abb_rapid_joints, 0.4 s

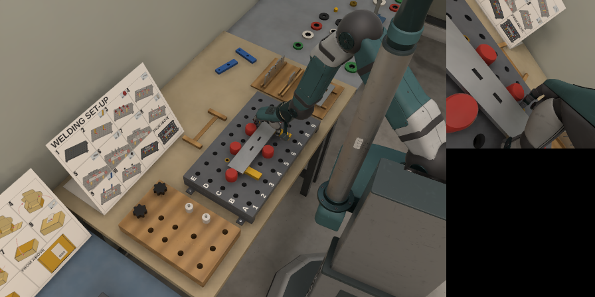R joints -66 48 120 -27 -19, 263 460 896, 20 -3 -98, 16 99 0, 41, tips 15 10 125, 15 87 126, 6 44 64. Torso joints 759. Base. Camera -662 197 2050, 54 25 -80, 43 -90 0
MoveAbsJ [-65.8,47.8,120.5,-27.1,-19.3], vmax, fine, tool0;
g_MoveTo 41.2;
Set_thumb [14.5,9.6,124.6];
Set_index [15.3,87.3,125.6];
Set_middle [6.5,44.3,63.8];
Set_torso [758.8];
Set_base [0.0,0.0,0.0];

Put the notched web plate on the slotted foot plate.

MoveAbsJ [-65.6,46.0,120.9,-25.6,-19.4], vmax, fine, tool0;
g_MoveTo 46.1;
Set_thumb [14.6,4.1,124.6];
Set_index [15.3,88.3,125.6];
Set_middle [6.5,43.3,72.9];
Set_base [0.2,0.0,0.0];
